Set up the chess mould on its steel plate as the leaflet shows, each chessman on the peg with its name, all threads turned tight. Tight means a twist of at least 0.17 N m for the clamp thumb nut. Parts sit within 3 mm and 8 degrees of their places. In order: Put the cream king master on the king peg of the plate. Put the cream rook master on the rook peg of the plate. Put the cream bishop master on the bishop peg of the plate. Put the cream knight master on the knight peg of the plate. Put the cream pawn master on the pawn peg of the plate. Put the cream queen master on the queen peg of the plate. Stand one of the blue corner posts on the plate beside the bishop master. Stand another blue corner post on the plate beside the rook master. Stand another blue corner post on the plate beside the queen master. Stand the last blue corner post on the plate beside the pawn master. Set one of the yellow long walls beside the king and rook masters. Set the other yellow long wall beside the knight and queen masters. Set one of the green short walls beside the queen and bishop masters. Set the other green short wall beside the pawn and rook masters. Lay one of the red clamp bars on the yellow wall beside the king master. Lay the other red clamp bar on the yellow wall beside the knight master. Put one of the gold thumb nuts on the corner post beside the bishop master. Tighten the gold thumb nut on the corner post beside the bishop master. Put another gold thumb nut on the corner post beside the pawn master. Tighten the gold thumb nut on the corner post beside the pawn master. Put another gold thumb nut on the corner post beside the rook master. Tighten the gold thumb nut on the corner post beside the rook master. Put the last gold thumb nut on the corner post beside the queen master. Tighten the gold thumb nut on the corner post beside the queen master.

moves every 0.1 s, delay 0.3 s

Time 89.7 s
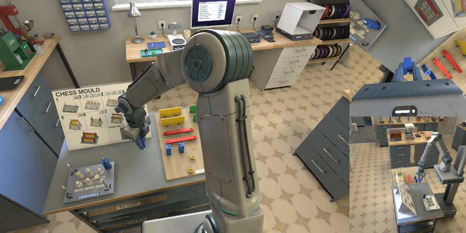C545 R459651359501600500552500585021e515537320

R446495487500517500500
R446496486500518500500
R446496486500518501500
R445495487500518501500
R446495487500518500500
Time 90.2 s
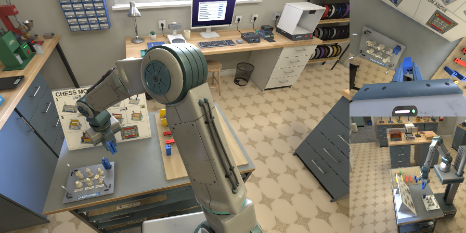C545 R433649353501600500575500566021e501541319

R446495486500518500500
R445495486500518500500
R451500488501516501500
R460508490501513501500
R474513493500508501500
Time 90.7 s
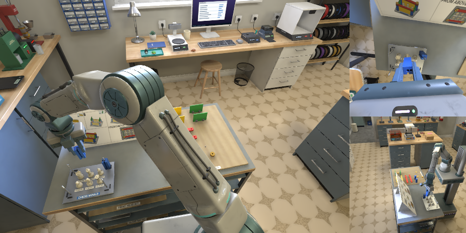C545 R404646345501600499593499537021e481551317

R489516498500504500500
R498513500
R501506500
hold
hold
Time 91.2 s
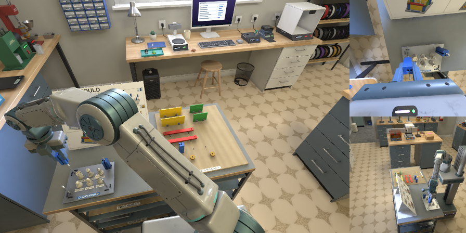C545 R389652342501600500598499520021e466564314

R500500500
R500502500
R500506501500500501500
R501508501
R501509500
R500513500e499506506
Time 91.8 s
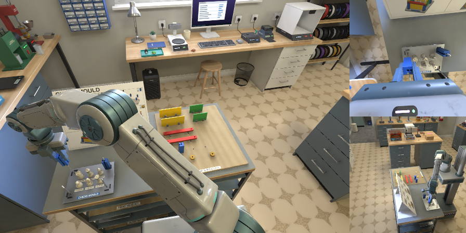C545 R389653342501600500598499521021e466564314

R500520500
R501526500
R500528500
R500526500
R500525500
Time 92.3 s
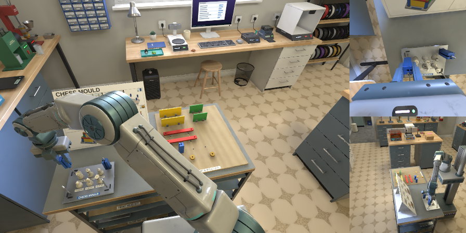C545 R389660342500600500598500521021e466567316

R500521500
R501515500
R501508500
hold
hold
